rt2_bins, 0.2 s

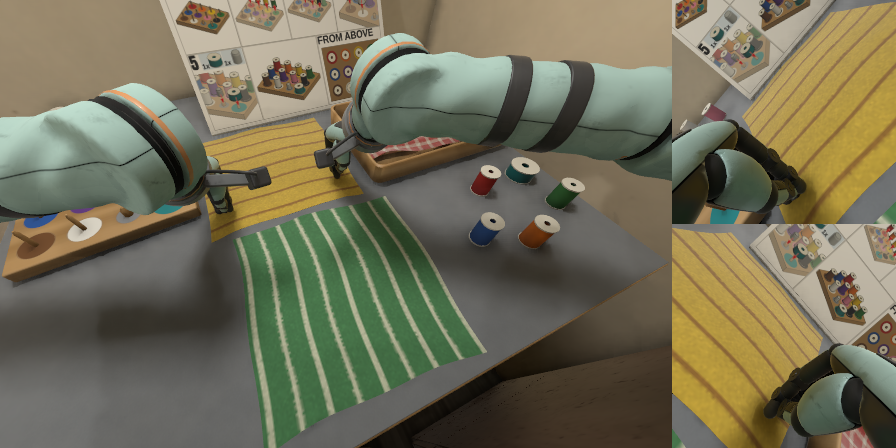R 630 -6 22, 1 0 -100, 92 40 1, 0, tips 10 48 99, 18 39 102, 3 54 104. L 555 167 22, 1 0 -100, -94 -35 -1, 0, tips 11 -42 103, 18 -40 105, 3 -42 105. Base. Head 0 28. Camera 304 0 315, 60 0 -80, 0 -100 0

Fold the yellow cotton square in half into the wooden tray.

0 129 128 128 128 128 128 108 125 93 133 131 156 132 128 144 130 130 129 128 130 128 128 109 126 161 132 130 98 131 126 102 130 128 128 128 128 128
